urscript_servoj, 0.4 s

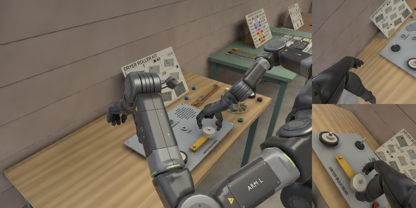R joints 87 37 -108 125 38 -64 81, 396 -60 83, 0 0 -100, 92 39 0, 63, tips 15 7 124, 24 86 126, 7 86 126, -10 40 64, -22 40 58. L joints 58 73 -28 109 81 -86 14, 438 380 304, 0 0 -100, -97 25 0, 96, tips 15 12 123, 21 -106 124, 4 -106 125, -13 -107 122, -28 -104 102. Torso joints 359. Base. Camera -23 797 774, 56 -65 -52, -76 -65 -1
servoj([1.5256, 0.6528, -1.8867, 2.1808, 0.6683, -1.1216, 1.4083]) # right
rq_move(87) # right
set_thumb([0.015, 0.007, 0.124]) # right
set_index([0.024, 0.086, 0.126]) # right
set_middle([0.007, 0.086, 0.126]) # right
set_ring([-0.010, 0.040, 0.064]) # right
set_little([-0.022, 0.040, 0.058]) # right
servoj([1.0144, 1.2734, -0.4884, 1.8938, 1.4176, -1.5058, 0.2449]) # left
rq_move(0) # left
set_thumb([0.015, 0.012, 0.123]) # left
set_index([0.021, -0.106, 0.124]) # left
set_middle([0.004, -0.106, 0.125]) # left
set_ring([-0.013, -0.107, 0.122]) # left
set_little([-0.028, -0.104, 0.102]) # left
set_torso([0.359])
set_base([0.000, 0.000, 0.0000])

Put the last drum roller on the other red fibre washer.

servoj([1.6795, 0.8797, -1.8826, 2.2770, 0.8400, -1.0854, 1.2793]) # right
rq_move(145) # right
set_thumb([0.015, 0.018, 0.124]) # right
set_index([0.024, 0.077, 0.125]) # right
set_middle([0.007, 0.076, 0.125]) # right
set_ring([-0.010, 0.040, 0.065]) # right
set_little([-0.021, 0.039, 0.059]) # right
servoj([1.0185, 1.2711, -0.4884, 1.8944, 1.4167, -1.5102, 0.2466]) # left
set_base([0.000, 0.000, -0.0004])
